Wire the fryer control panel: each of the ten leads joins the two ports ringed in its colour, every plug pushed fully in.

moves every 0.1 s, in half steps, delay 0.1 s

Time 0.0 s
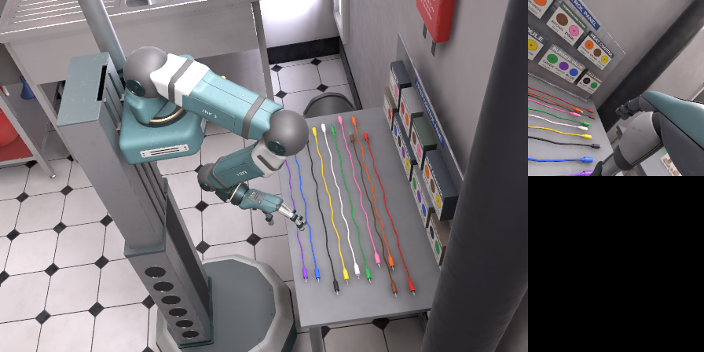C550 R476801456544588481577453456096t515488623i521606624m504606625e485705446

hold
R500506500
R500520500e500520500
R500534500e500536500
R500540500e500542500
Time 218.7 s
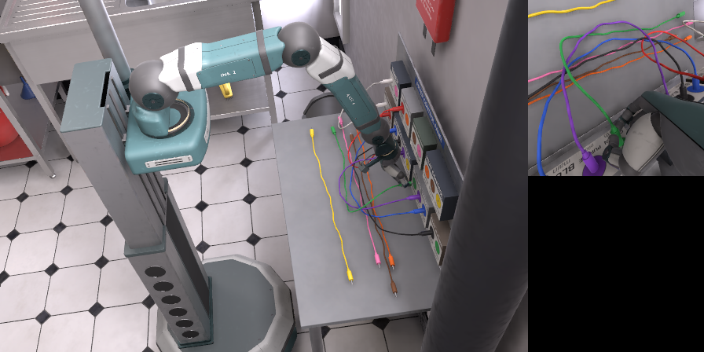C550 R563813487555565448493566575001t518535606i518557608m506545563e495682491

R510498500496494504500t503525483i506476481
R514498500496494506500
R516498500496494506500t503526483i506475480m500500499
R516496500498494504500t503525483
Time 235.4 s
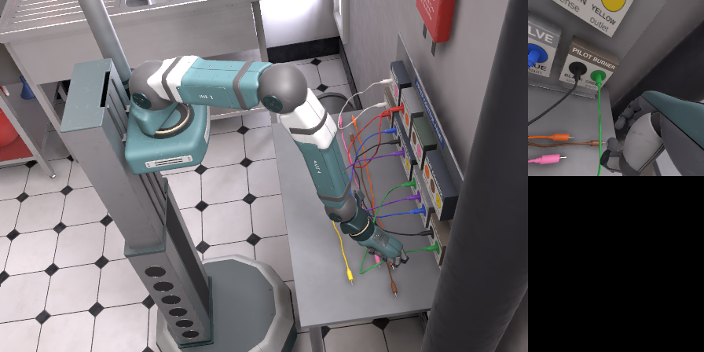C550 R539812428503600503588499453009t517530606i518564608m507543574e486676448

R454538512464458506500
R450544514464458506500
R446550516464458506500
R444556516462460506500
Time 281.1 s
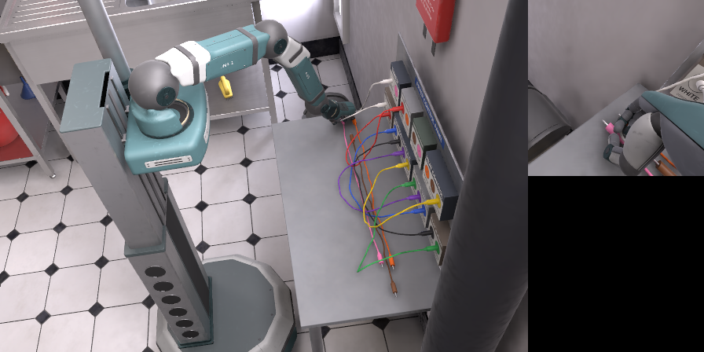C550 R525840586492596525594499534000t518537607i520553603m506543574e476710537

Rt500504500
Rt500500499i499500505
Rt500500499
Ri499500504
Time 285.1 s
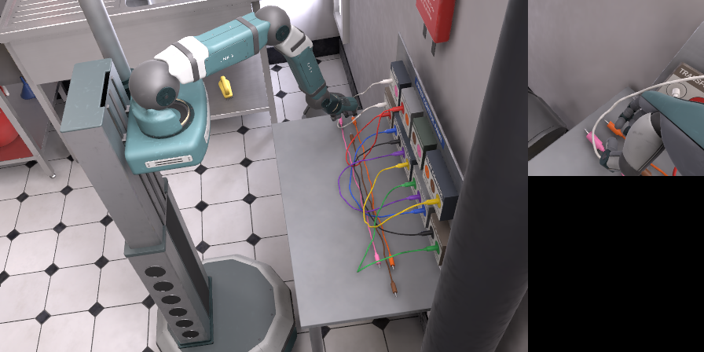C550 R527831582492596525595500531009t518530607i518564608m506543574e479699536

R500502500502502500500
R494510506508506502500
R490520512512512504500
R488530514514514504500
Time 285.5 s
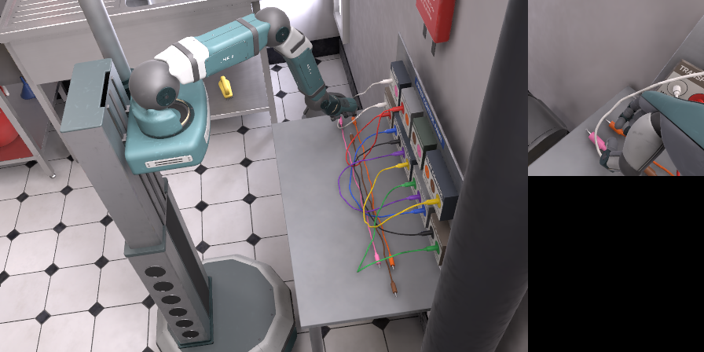C550 R526832583492595529596500528009t518530607i518564608m506543574e478700536

R490532512514512504500
R494530506
R498524502
R500522500502500500500
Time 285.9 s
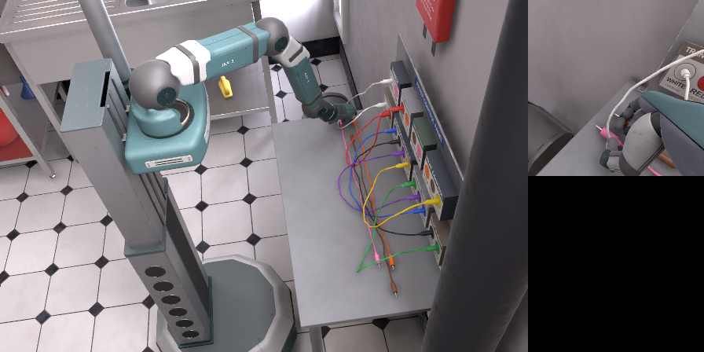C550 R525838586492593537598500521009t518530607i518564608m506543574e477708537

R500520500
hold
R500502500500500500500
Rt500504500i501495500
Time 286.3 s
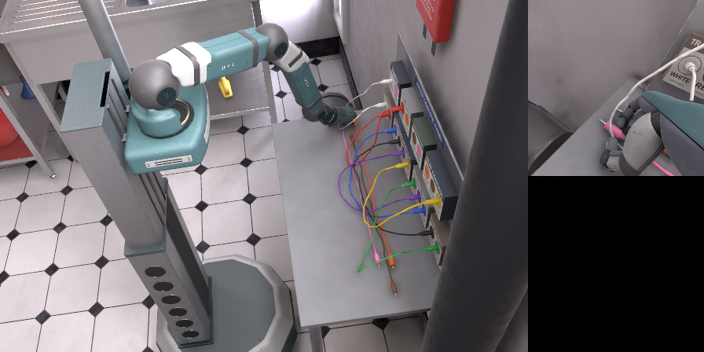C550 R524841586492593537598500521009t518530606i518564608m506543574e476712537

hold
Ri500495500
Rt499503500i499501500
hold
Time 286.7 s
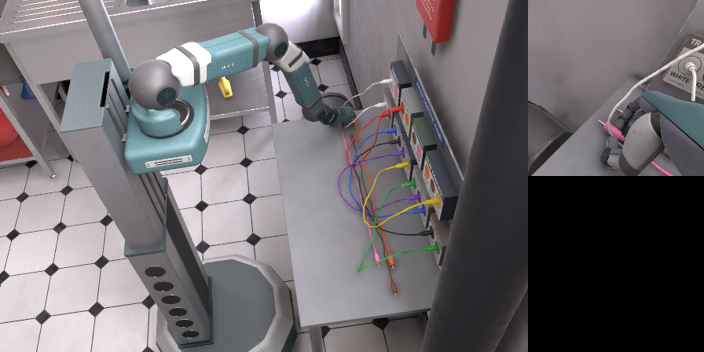C550 R524841586492593537598500521004t518532607i518560608m506543574e476712537

Rt499500499i500499499
Rt500501498i501495498m500500499
Rt500504497i501492497m500500497
Rt501507497i502491496
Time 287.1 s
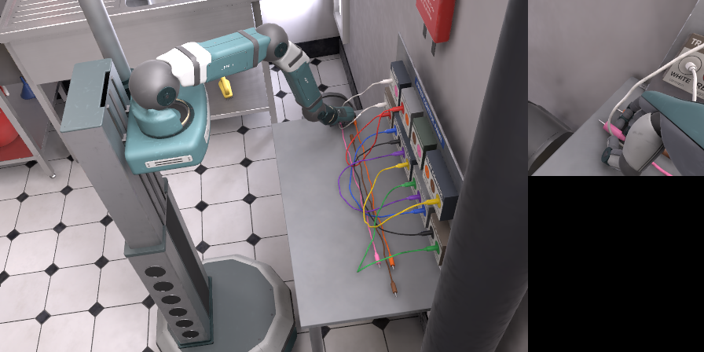C550 R524842586492593537598500521003t518533606i518559607m507543573e476712537

Rt500506498i501493498m500500497
Rt500503499i500496499m500500497
Rm500500497
Ri501496498m500500497
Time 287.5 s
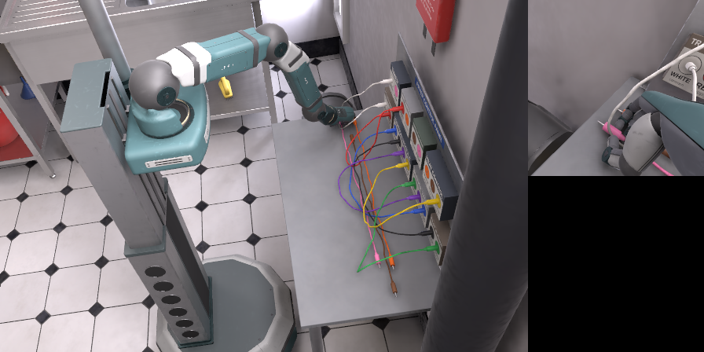C550 R524841586492593537598500521003t518533606i518558608m507543569e476712537

R500502500t501505498i501495498m500500497
Ri501494498m500500497
R500490498t500507497i501493497m500500497
R500470494i501492496m500501498
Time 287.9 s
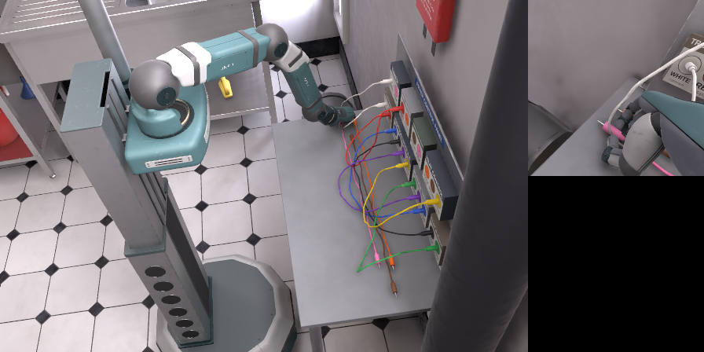C550 R524841585492593537598500521003t518533606i518558608m507543565e476711537

R502454492500502500500t500505497i501494497m500501498
R502452490t501504498i501496498m500501499
R500464492
Rt500504498m500500501
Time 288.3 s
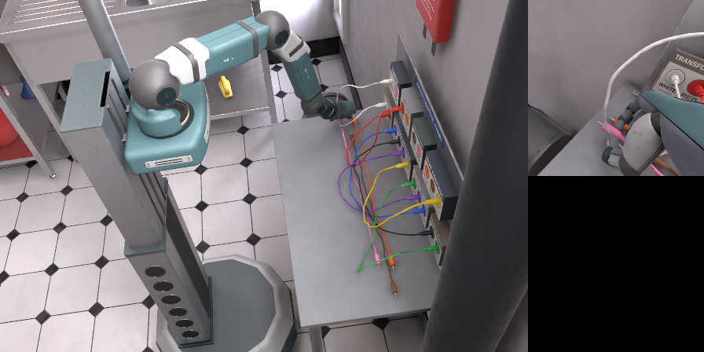C550 R525832584492593537598500520003t518533607i518558608m507545563e478701537

R500496500
hold
hold
hold
hold
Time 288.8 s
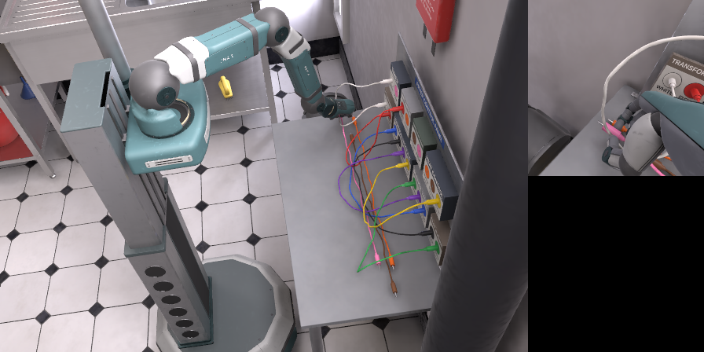C550 R524831584492593537598500520003t517533607i519558608m507545564e478701537

R486510494
R472520490500498500500
R468522488
R468522488500498500500
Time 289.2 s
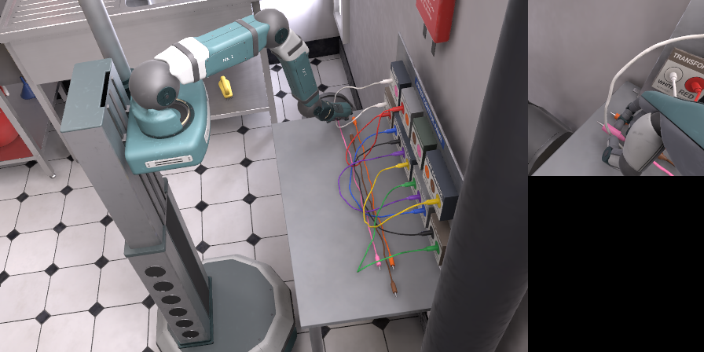C550 R520834582492593537598500521003t517533607i519558608m507545564e477702537

R472524490500496500500
R476526492
R484524496500498500500
R488522498
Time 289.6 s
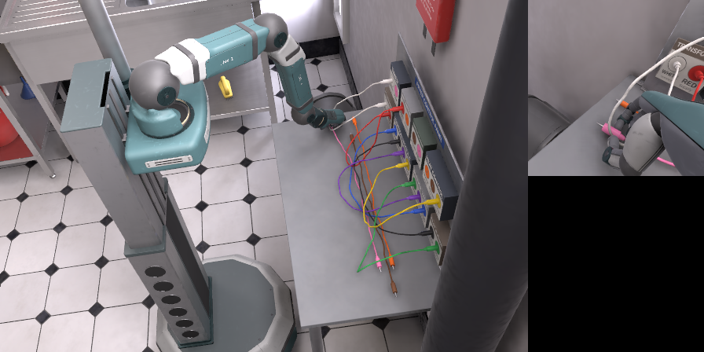C550 R515840580491593536597500523003t517533606i519559608m507545564e476707538

R494514498t501499500i500501499m500500503
Rt500491501i499510500m500500506
Rt499485501i498516500m500500506
Rt498488500i498515499m500500506
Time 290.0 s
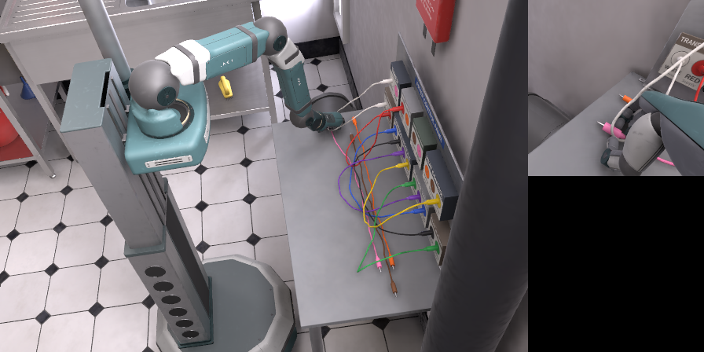C550 R514841580491593536597500523015t517526606i518568608m507544569e476708538

Rt497488501i498511499m500499505
Rt497492500i499507499
Rt498493500i499502500
R498500498t499495499i500499500
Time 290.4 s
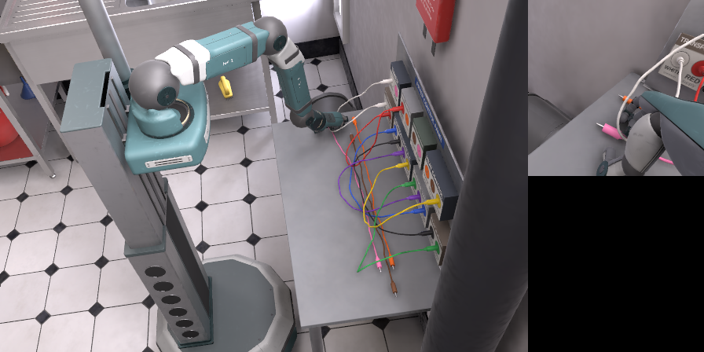C550 R514841580491593537597500523030t515516607i516579607m507543574e476708538

R498490498t500496499i500498501
R498476498t500498499
R496464498t501501499i500499500
R490462496t501503499i500499500
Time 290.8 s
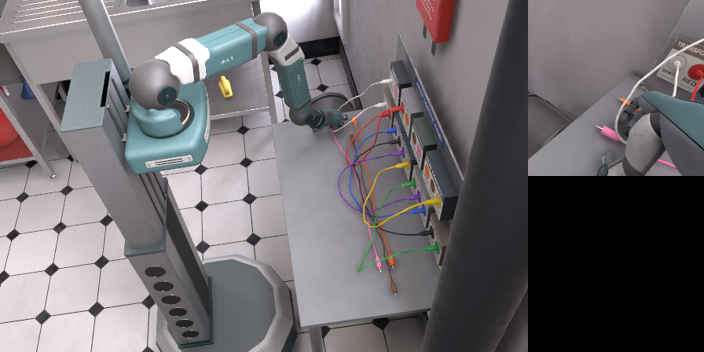C550 R514838580491593536597500523031t515514607i516577608m507543574e476705538

R486462496500498500500
R486466494
R490478496
hold
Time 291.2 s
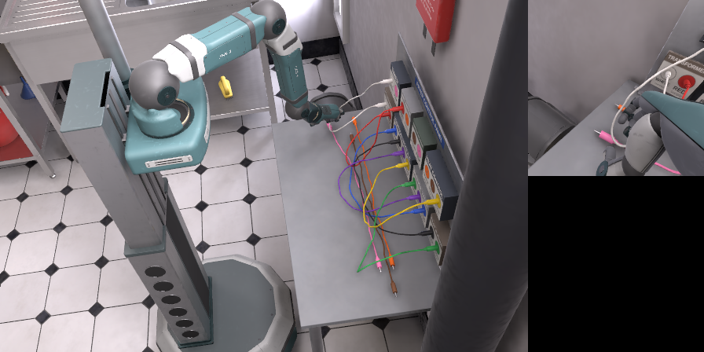C550 R511830579491593536597500524028t516517606i516576608m507543574e476696539

hold
hold
hold
R512482494500502500500t501503500i501497500
R528464488500506500500t500502500m500500499
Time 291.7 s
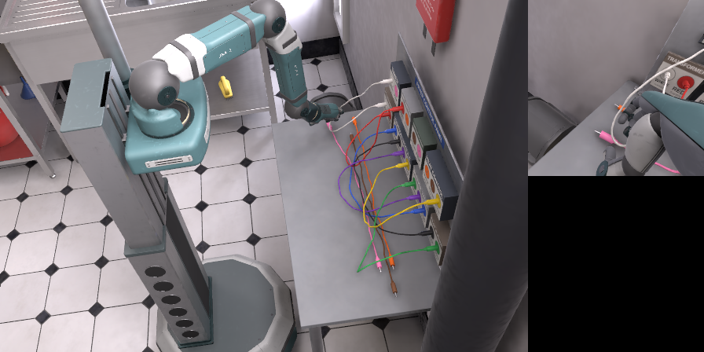C550 R511830579491593536597500524028t516517606i516576608m507543574e476695539

R540460486500508500500t500503500i500496500m499500500
R548468490500508500500t500504500i500495500
R556484498500506500500i500495500
R560498504498506500500t502508500i501495500
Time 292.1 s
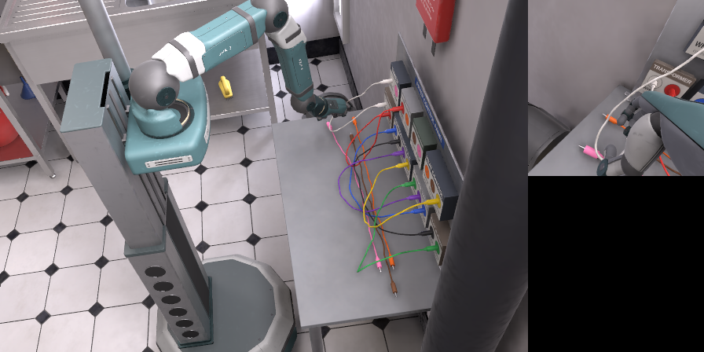C550 R520822576493593537598500518020t516522606i517571608m506543574e479689535

R558508506t502508500i501495500m501500500
R554516508500504500500t501502500i501495500
R542526510t500500499i500497500
R530536508t499500500
